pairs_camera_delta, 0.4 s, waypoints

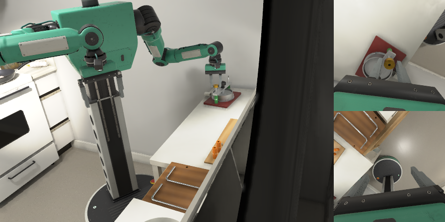R -211 -42 955, 11 89 44, -87 29 -39, 110. L 280 -149 1609, 11 89 44, -97 0 23, 36. Base. Camera 724, -11 -89 -43

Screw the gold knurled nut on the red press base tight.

R: position x=+0 y=+0 z=+0 rotation rx=+0.0 ry=+0.0 rz=-0.1 | L: position x=+0 y=-1 z=+0 rotation rx=-5.3 ry=-47.3 rz=-23.3 | base forward=+0 left=+0 turn_left=+0.0
